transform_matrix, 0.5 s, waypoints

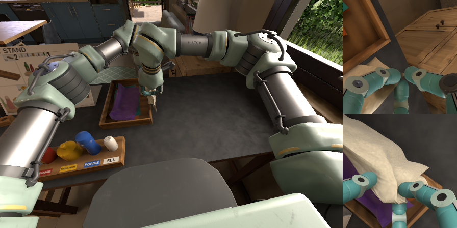R 542 0 138, 36 10 -93, -93 4 -36, 21, tips 0 -39 147, 8 2 145, -8 3 146. L 764 -1 140, 58 -16 -80, 82 10 57, 6, tips 0 15 147, 8 -4 146, -8 -3 146. Base. Head -10 48. Camera 105 -14 478, 65 -12 -75, -17 -98 0
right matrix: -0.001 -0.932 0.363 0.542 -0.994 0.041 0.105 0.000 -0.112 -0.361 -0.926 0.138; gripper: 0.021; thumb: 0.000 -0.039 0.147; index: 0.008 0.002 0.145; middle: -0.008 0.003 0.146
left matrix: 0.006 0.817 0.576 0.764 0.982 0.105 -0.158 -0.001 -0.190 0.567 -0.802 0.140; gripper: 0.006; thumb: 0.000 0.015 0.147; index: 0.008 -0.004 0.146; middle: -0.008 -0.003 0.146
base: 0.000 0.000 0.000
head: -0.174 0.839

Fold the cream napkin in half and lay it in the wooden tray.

right matrix: -0.004 -0.927 0.375 0.542 -0.990 0.056 0.127 0.028 -0.139 -0.371 -0.918 0.134; gripper: 0.006; thumb: 0.000 -0.040 0.147; index: 0.004 0.002 0.144; middle: -0.004 0.002 0.144
left matrix: 0.005 0.813 0.582 0.765 0.983 0.103 -0.153 0.027 -0.185 0.573 -0.799 0.136; gripper: 0.000; thumb: 0.000 0.014 0.147; index: 0.003 -0.003 0.144; middle: -0.005 -0.003 0.145
head: -0.176 0.839
